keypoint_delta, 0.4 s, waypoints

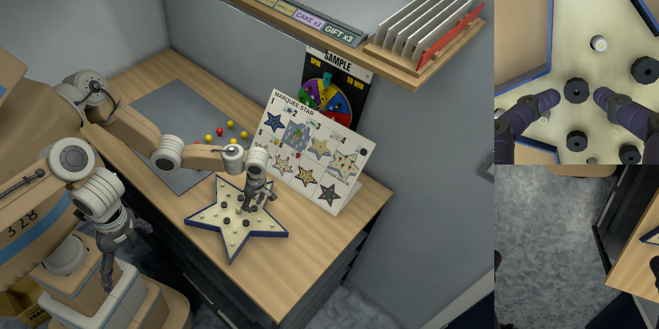R -244 754 364, 0 100 0, 41 0 91, 126, tips 0 -74 146, 0 74 147. L 38 1099 721, 0 100 -1, -66 -1 -75, 28, tips 0 23 146, 0 -22 147. Base. Camera 1158, 1 77 64, 100 -1 0

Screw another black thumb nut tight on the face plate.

R500500500 L499500500545500494459500507t500500500i500500500 B500500500
